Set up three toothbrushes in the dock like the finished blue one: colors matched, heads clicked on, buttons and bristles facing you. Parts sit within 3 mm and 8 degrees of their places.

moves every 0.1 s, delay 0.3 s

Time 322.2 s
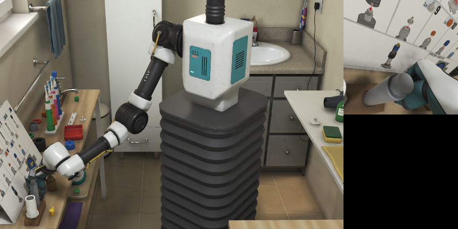C526 R379752596500600500412500548006t515531625i515561626m506543575r490540566l479539560e466690630

Rt501513496i502488495
Rm500500497r500500497l501500497
R502492500500498501500t501513496m500500497r500500497l500500497
R504481499500494501500m500500497r500500497
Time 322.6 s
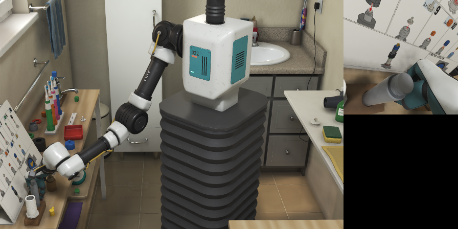C526 R379752596500600500412500548005t515531624i516559626m506544573r490540565l479539558e466690630

R505471498500487500500t501512497m500500497r500500497l500500498
R505465498500478500500m500500497r500500497l500501498
R506462498500471500500
R506460499500469500500m500500497r500501497l500501498
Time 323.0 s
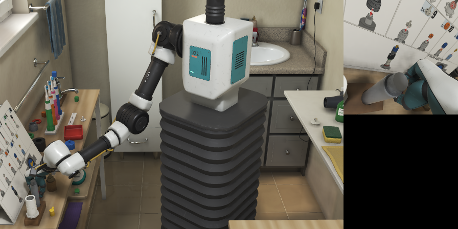C526 R380748595499600500409499542005t515532624i516560625m506544569r490540561l479540555e468692634

R506460498500469500500
R506460497500468500500m500500497l500501498
R506460497500468500500r499501499
R506459498500468500500
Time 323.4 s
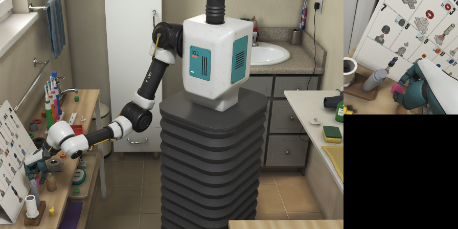C526 R381734595499600500400499508005t515532624i516560625m507544567r490540558l479541553e469695643

R506460498500469500500m500501498r499501499
R506460498500469500500
R506460497500468499500
R506460497500469499500
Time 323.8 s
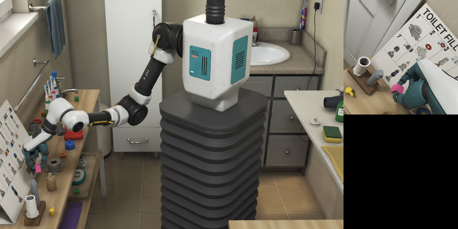C526 R384715594499600500410499456005t515532624i516560625m507544564r490542557l478542551e460691659

R505460497500469499500
R505460498500469500500
R505464498500472500500
R504469498499477499500
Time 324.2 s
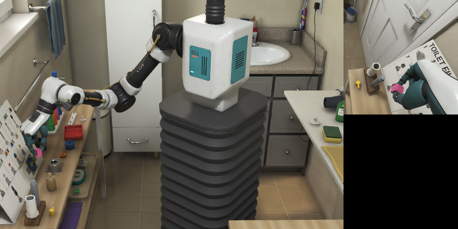C526 R386701593499600500435499424005t515532624i516560625m507545562r490542556l478542551e450683667

R502479498499485499500
R501490499t502513496i502489497r500501500
hold
hold
